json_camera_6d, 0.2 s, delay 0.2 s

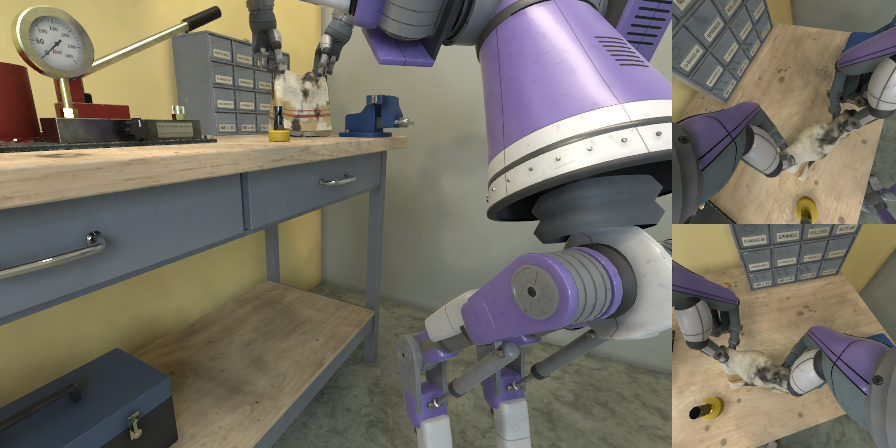R -43 -390 910, -20 94 -28, -40 18 90, 0, tips 15 45 122, 16 64 124, 7 45 63, -10 44 55. L -140 -379 877, 32 94 -10, 31 -20 -93, 0, tips 17 -37 123, 17 -55 123, 7 -45 63, -10 -43 56. Camera 939, 1 -96 -27
{"right": {"position": [-0.043, -0.390, 0.910], "rotation": [-0.896, -0.287, -0.339, -0.398, 0.183, 0.899], "gripper": 0.000, "thumb": [0.015, 0.045, 0.122], "index": [0.016, 0.064, 0.124], "middle": [0.007, 0.045, 0.063], "ring": [-0.010, 0.044, 0.055]}, "left": {"position": [-0.140, -0.379, 0.877], "rotation": [0.896, -0.266, 0.357, 0.310, -0.204, -0.929], "gripper": 0.000, "thumb": [0.017, -0.037, 0.123], "index": [0.017, -0.055, 0.123], "middle": [0.007, -0.045, 0.063], "ring": [-0.010, -0.043, 0.056]}}

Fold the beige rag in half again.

{"right": {"position": [-0.044, -0.384, 0.866], "rotation": [-0.924, -0.377, -0.062, -0.191, 0.314, 0.930], "gripper": 0.000, "thumb": [0.018, 0.068, 0.110], "index": [0.020, 0.040, 0.114], "middle": [0.007, 0.045, 0.063], "ring": [-0.010, 0.044, 0.055]}, "left": {"position": [-0.147, -0.382, 0.861], "rotation": [0.969, -0.199, 0.149, 0.073, -0.345, -0.936], "gripper": 0.000, "thumb": [0.019, -0.064, 0.111], "index": [0.021, -0.032, 0.111], "middle": [0.007, -0.045, 0.063], "ring": [-0.010, -0.043, 0.056]}}
